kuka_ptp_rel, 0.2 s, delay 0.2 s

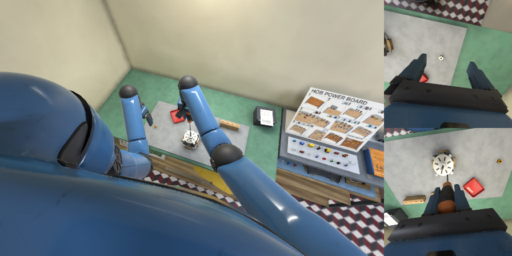R joints -48 47 52 0 -99 38, 492 233 236, 0 -1 -100, -17 98 -1, 30. L joints 40 11 99 0 -109 -34, 400 480 164, 0 0 -100, -10 99 0, 94. Torso joints 803. Base. Head 25 60. Camera 91 29 912, 45 21 -87, 43 -90 0

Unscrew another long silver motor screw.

R: PTP_REL {A1 -0.37, A2 1.04, A3 -1.96, A4 -0.15, A5 1.16, A6 23.27}
R: GRIP(24.5)
